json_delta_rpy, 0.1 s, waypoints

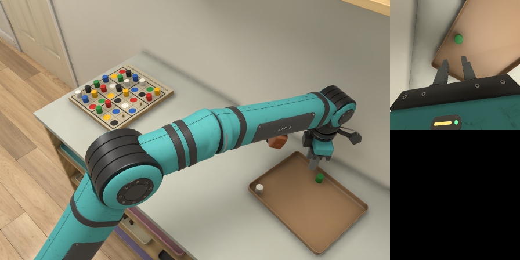R 962 17 73, 0 0 -100, -53 -85 0, 30. Camera 364 -394 886, 31 61 -73, 89 -45 0

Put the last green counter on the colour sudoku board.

{"arm": {"position": {"x": 20.2, "y": -33.6, "z": -24.2}, "rotation": {"roll": 0.1, "pitch": 0.1, "yaw": 1.9}}}
